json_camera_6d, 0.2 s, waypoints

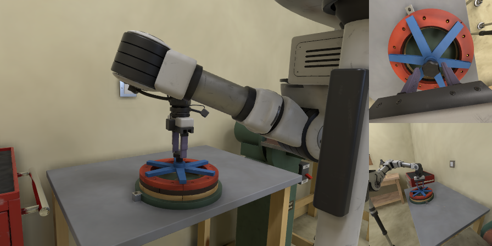R -17 97 822, -3 99 15, 43 15 -89, 53. Base. Camera 351, 3 -99 -15
{"arm": {"position": [-0.017, 0.097, 0.822], "rotation": [0.902, -0.041, 0.431, 0.432, 0.147, -0.890], "gripper": 0.053}, "base": [0.000, 0.000, 0.000]}

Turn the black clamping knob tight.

{"arm": {"position": [-0.018, 0.098, 0.822], "rotation": [0.905, -0.040, 0.424, 0.425, 0.148, -0.893], "gripper": 0.013}, "base": [0.000, 0.000, 0.000]}
